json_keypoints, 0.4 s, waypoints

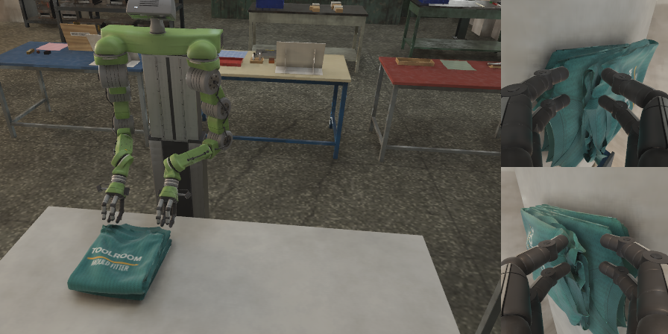R 460 -132 95, 76 0 -65, -65 0 -76, 35, tips 19 -25 147, 18 26 146, -18 26 147, -18 -26 146. L 455 94 92, 76 0 -66, 66 1 76, 35, tips 18 26 146, 18 -25 147, -18 -25 147, -18 26 147. Base. Camera 1747 578 1160, -85 -9 -51, -11 99 1
{"right": {"points": [369.3, -132.2, 172.9, 478.1, -132.1, 115.3, 442.2, -132.3, 73.7], "thumb": [18.5, -25.3, 146.6], "index": [18.4, 25.6, 146.5], "middle": [-18.4, 25.6, 146.6], "ring": [-18.4, -25.6, 146.3]}, "left": {"points": [363.9, 94.9, 170.8, 472.6, 94.6, 113.0, 436.4, 94.3, 71.3], "thumb": [18.4, 25.7, 146.4], "index": [18.4, -25.5, 146.9], "middle": [-18.4, -25.4, 146.9], "ring": [-18.4, 25.5, 146.5]}, "base": [0.0, 0.0, 0.000]}

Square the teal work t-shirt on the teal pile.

{"right": {"points": [335.0, -140.0, 193.9, 436.0, -139.8, 123.5, 395.4, -140.0, 86.7], "thumb": [18.5, -25.9, 146.7], "index": [18.4, 25.9, 146.3], "middle": [-18.4, 25.0, 146.7], "ring": [-18.4, -26.0, 146.3]}, "left": {"points": [333.3, 102.0, 192.9, 434.5, 101.8, 122.7, 393.1, 101.4, 85.2], "thumb": [18.5, 25.9, 146.4], "index": [18.4, -26.6, 146.3], "middle": [-18.4, -25.8, 146.6], "ring": [-18.4, 25.0, 146.6]}, "base": [0.0, -0.1, 0.000]}
